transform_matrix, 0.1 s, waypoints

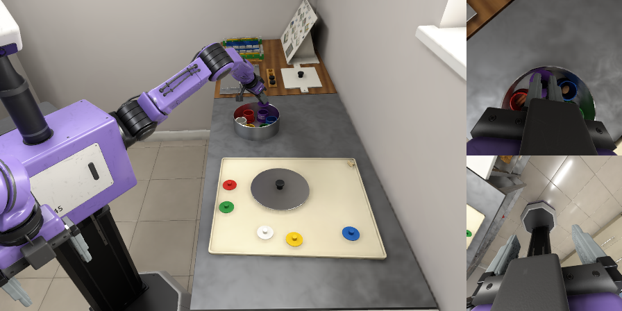R 401 -137 369, 0 0 -100, 0 -100 0, 94. L 51 871 109, 11 52 -85, 98 -20 0, 14. Base. Camera 840 -132 857, -54 54 -64, 74 67 -6
right matrix: 1.000 0.000 0.000 0.401 0.000 -1.000 0.000 -0.137 0.000 0.000 -1.000 0.369; gripper: 0.094
left matrix: 0.171 0.979 0.110 0.051 0.830 -0.203 0.520 0.871 0.531 0.002 -0.847 0.109; gripper: 0.014
base: 0.000 0.000 0.000

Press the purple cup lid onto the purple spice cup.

left matrix: 0.170 0.980 0.106 0.051 0.828 -0.201 0.524 0.871 0.534 -0.001 -0.845 0.080; gripper: 0.000
